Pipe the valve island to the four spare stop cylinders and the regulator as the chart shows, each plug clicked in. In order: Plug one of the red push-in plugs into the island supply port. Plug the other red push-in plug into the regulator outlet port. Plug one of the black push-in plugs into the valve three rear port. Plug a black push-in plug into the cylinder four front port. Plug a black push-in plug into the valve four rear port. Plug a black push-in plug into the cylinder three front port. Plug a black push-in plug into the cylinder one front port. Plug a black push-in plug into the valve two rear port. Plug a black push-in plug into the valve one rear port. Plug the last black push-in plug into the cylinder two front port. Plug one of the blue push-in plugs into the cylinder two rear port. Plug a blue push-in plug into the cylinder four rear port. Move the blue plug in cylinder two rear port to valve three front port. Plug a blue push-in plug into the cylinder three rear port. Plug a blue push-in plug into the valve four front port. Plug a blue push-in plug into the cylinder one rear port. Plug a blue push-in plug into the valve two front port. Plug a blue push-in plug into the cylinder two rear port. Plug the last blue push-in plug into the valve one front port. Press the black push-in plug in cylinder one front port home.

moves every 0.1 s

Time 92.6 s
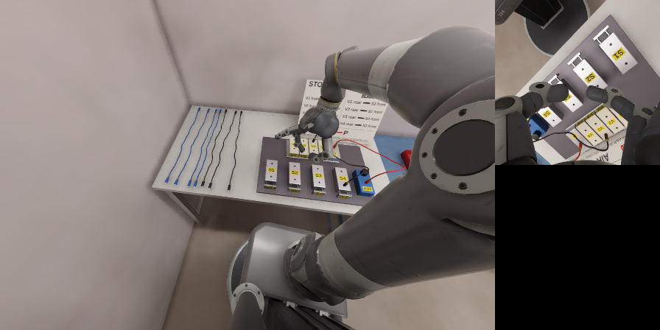C557 R550622336490597476438512577023t500476658i530625657m500522660r470625657e546519260 E513557

R455527502501485508500
R455527502501485509500
R455526503500485509500
R454525504500485509500e512506526
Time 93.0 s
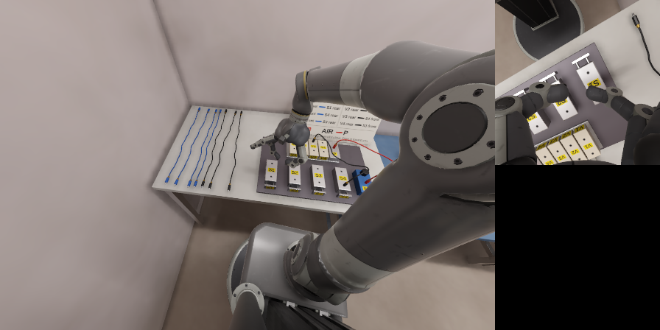C557 R530633337484595473420504560023t500476658i530625657m500522660r470625657e548520268 E513557

R453525506499484509500
R453524506498485509500
R452522507497485509500
R452521508496484509500
